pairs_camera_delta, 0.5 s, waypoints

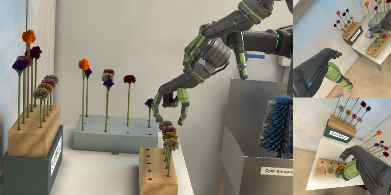R 64 60 1356, -9 98 16, -94 -14 32, 46, tips 15 16 125, 24 77 125, 7 76 126, -9 40 66, -22 39 59. L 151 -59 1058, -8 96 26, 95 15 -28, 96, tips 15 12 123, 21 -106 124, 4 -106 125, -13 -107 122, -28 -104 102. Base. Camera 631, 8 -96 -26

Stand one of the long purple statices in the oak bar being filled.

R: position x=-32 y=-19 z=+63 rotation rx=-7.2 ry=+16.7 rz=+8.3 grip=-26 thumb thumb_x=+0 thumb_y=+13 thumb_z=+0 index index_x=+0 index_y=-12 index_z=+0 middle middle_x=+0 middle_y=-12 middle_z=+0 ring ring_x=+0 ring_y=+0 ring_z=+0 little little_x=+0 little_y=+0 little_z=+0 | L: position x=+0 y=+0 z=+0 rotation rx=-0.1 ry=+0.0 rz=+0.0 | base forward=+0 left=+0 turn_left=+0.0
